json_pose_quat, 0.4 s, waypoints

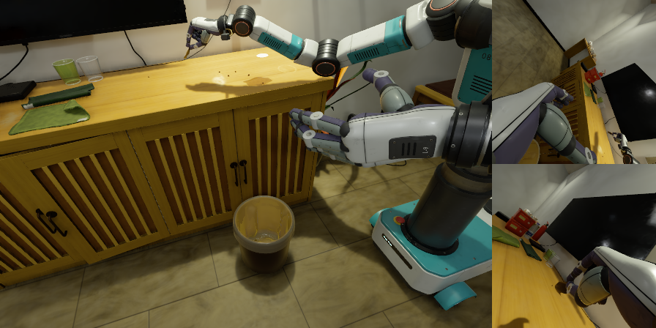R 737 -638 872, 54 -38 -75, 62 -43 66, 0, tips 17 44 119, 22 56 121, 5 29 83, -8 26 80, -16 28 71. L 623 103 964, 2 -100 2, -94 -1 35, 93, tips 15 10 122, 21 -103 119, 4 -105 123, -13 -106 119, -28 -102 98. Camera 819 376 1120, -19 -75 -64, -95 29 -6
{"right": {"position": [0.737, -0.638, 0.872], "rotation": [0.312, 0.829, 0.435, 0.162], "gripper": 0.000, "thumb": [0.017, 0.044, 0.119], "index": [0.022, 0.056, 0.121], "middle": [0.005, 0.029, 0.083], "ring": [-0.008, 0.026, 0.080], "little": [-0.016, 0.028, 0.071]}, "left": {"position": [0.623, 0.103, 0.964], "rotation": [0.581, 0.579, -0.396, 0.414], "gripper": 0.093, "thumb": [0.015, 0.010, 0.122], "index": [0.021, -0.103, 0.119], "middle": [0.004, -0.105, 0.123], "ring": [-0.013, -0.106, 0.119], "little": [-0.028, -0.102, 0.098]}}

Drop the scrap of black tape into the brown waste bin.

{"right": {"position": [0.800, -0.501, 0.857], "rotation": [0.311, 0.770, 0.515, 0.214], "thumb": [0.018, 0.055, 0.114], "index": [0.020, 0.050, 0.119], "middle": [0.005, 0.028, 0.083], "ring": [-0.008, 0.026, 0.078], "little": [-0.016, 0.029, 0.073]}}
